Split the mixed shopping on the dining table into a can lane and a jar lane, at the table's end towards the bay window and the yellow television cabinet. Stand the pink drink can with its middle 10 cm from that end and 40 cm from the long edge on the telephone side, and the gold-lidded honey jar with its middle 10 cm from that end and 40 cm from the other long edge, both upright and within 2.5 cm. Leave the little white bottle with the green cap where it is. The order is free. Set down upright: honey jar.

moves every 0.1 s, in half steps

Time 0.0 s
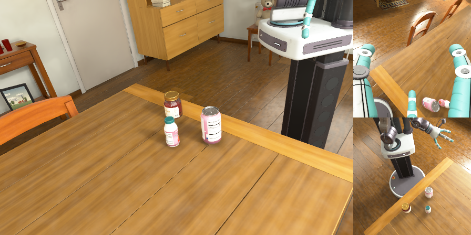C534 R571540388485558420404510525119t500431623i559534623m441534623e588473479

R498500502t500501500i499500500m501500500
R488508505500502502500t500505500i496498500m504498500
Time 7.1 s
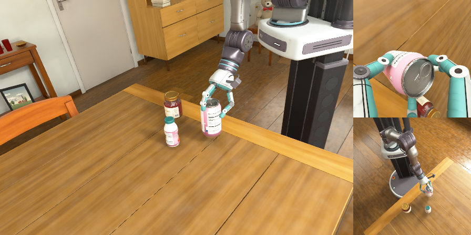C534 R510610415454577456413468536062t500461623i530517623m465520623e543510448

hold
R482496495500502500500i479487493m524485493
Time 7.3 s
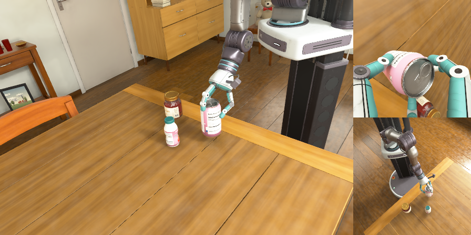C534 R509610415454577456413468536062t500461623i530517623m465520623e543510447

R463494486i479487493m524485493
R445496479500504500500i479487493m524485493
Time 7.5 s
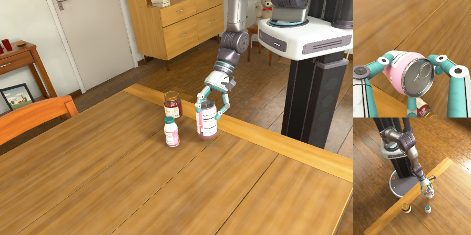C534 R505610413453577457413468537062t500461623i529517623m465520623e542510448

R436502476500506500500i480487493m524484493
R451520483i480487493m524484493
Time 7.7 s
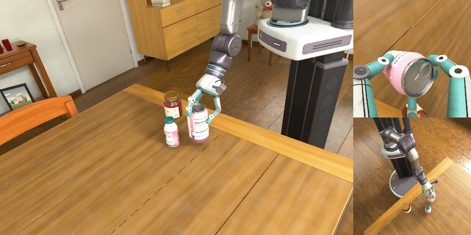C534 R498611410452577458414468539062t500461623i530517623m465520623e541512448

R474534494500502500500i480487493m524484493
R492534501i480487493m523484493
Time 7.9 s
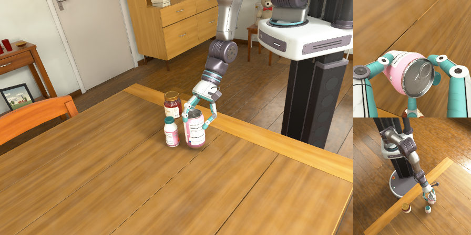C534 R496616409452577458414468539062t500461623i530517623m465520623e539517447

R498524504i480487493m523484493
R500512504i480487493m523484493
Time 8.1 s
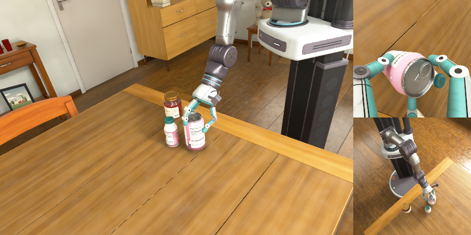C534 R495618409452577458414468539062t500461623i530517623m465520623e538520446

Ri480487493m523484493
R502500506i479487493m523484493
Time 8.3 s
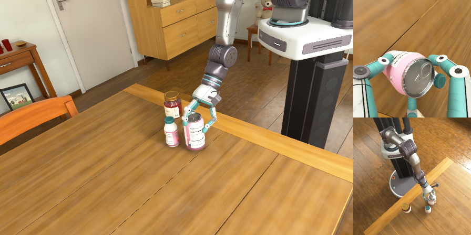C534 R496618409452577458414468539062t500461623i530517623m465520623e538520446

Ri479487493m523484493
R500502504t500515497i484490495m518487495
Rt500505499i494496499m506496499
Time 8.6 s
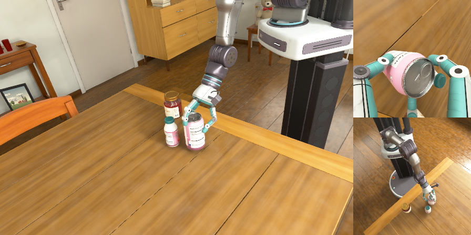C534 R495618409452577458414468539064t500460623i531518623m465520623e538520446

Rt500499500i501500500m499501500
Rt500497500i502501500m497502500
Rt500495500i504502500m496502500
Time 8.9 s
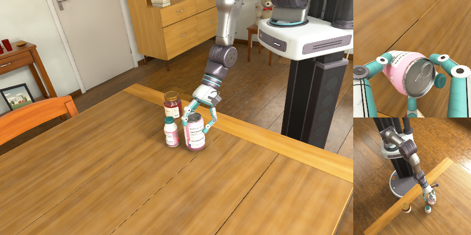C534 R496618409452577458414468539068t500458623i533519623m463521623e538520446

Rt500485500i516509500m487508500
Rt500488500i518510499m490506500
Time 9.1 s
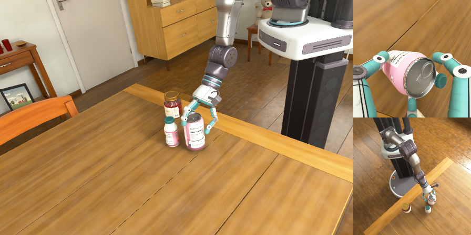C534 R496618409452577458414468539085t500450623i540523624m456525623e538520446

Rt500493500i511506500m494504500
Ri503502500
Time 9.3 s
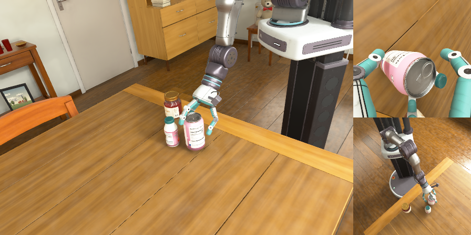C534 R496618409452577458414468539095t500446623i547527623m453527623e538520446

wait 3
R500496504t500495500i504502500m496503500
R504480506t500494500i505503500m495503500
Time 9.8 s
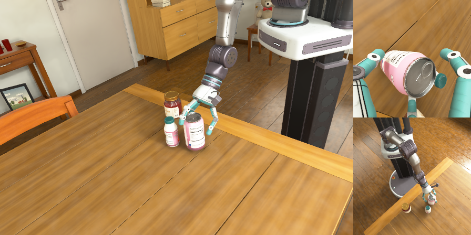C534 R496618409452577458414468539097t500445623i548528623m452527623e538520446

R509460509498500502500
R511442513
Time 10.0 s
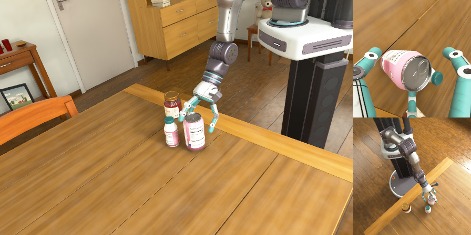C534 R497614410452577458414468540105t500441623i551530623m449529623e539517447

R511432517498500502500
R502434532496504504500
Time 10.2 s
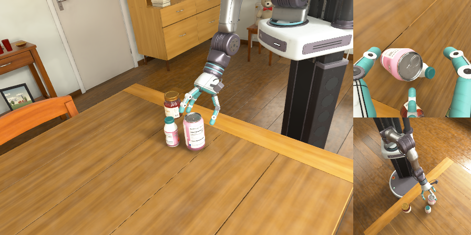C534 R498607411451576457414467540106t500440623i552530623m449530623e541510449

R491442549496510504500
R474468572496518502500
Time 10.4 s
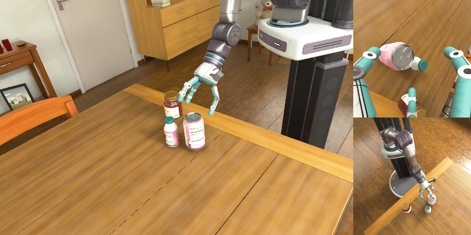C534 R497601416448575458416466543106t500440623i552530623m448530623e542505453

R459494589496522504500
R454510599498524504500
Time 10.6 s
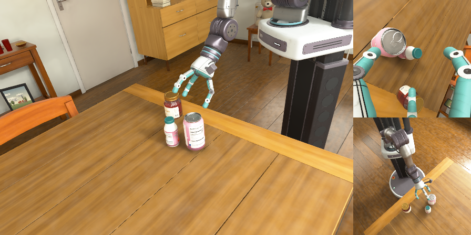C534 R493600424444573461421466550106t500440623i552530623m448530623e540504457

R458512603498526504500
R465512606498526504500
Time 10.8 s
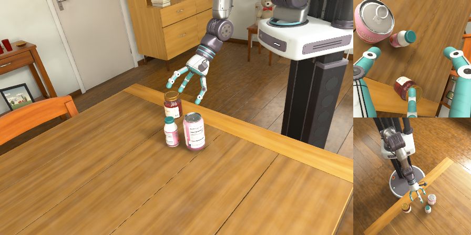C534 R489601434440572466426465558106t500440623i552530623m448530623e536505462

R469512606498526504500
R474510602498524504500
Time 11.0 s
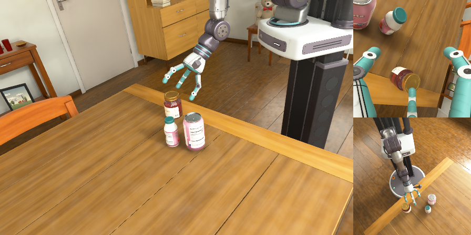C534 R486603445436571472432465565106t500440623i552530623m448530623e533506467

R482510593498522504500
R487508577498518504500
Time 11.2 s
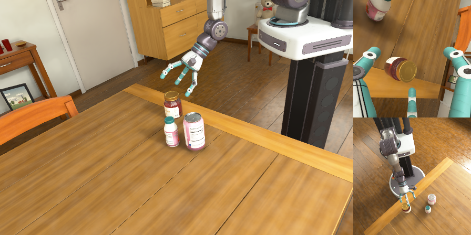C534 R484604454433570477438464570106t500440623i552530623m448530623e530507471

R492506559500514504500
R496502536500508502500
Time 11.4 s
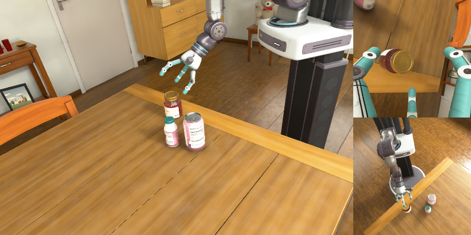C534 R482604460431569480443464573106t500440623i552530623m448530623e529508474

hold
hold
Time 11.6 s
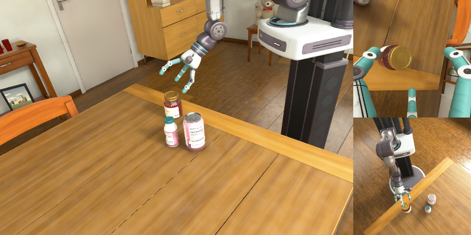C534 R482604462430569481444464574106t500440623i552530623m448530623e528508475

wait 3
R502500502
hold
hold
